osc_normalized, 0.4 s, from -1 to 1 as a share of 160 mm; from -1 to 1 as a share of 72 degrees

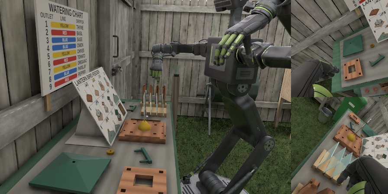R 382 -192 997, 1 1 -100, 34 94 1, 19, tips 15 23 124, 16 71 125, 6 43 74, -10 40 66, -21 39 60. L 389 544 1209, 0 0 -100, -100 0 0, 96, tips 15 12 123, 21 -106 124, 4 -106 125, -13 -107 122, -28 -104 102. Base. Camera 828 1140 1271, -26 -93 -26, -97 26 4

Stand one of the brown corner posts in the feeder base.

[0.002, -0.003, -0.055, 0.001, 0.005, 0.000, 0.59, 0.000, 0.000, 0.000, 0.000, 0.000, 0.000, 0.000, 0.000, 0.000, 0.000, 0.000, 0.000, 0.000, 0.000, 0.000, 0.000, 0.000, 0.000, 0.000, 0.000, 0.000, -1.00, 0.000, 0.000, 0.000, 0.000, 0.000, 0.000, 0.000, 0.000, 0.000, 0.000, 0.000, 0.000, 0.000, 0.000, 0.000, 0.000, 0.000, 0.000]
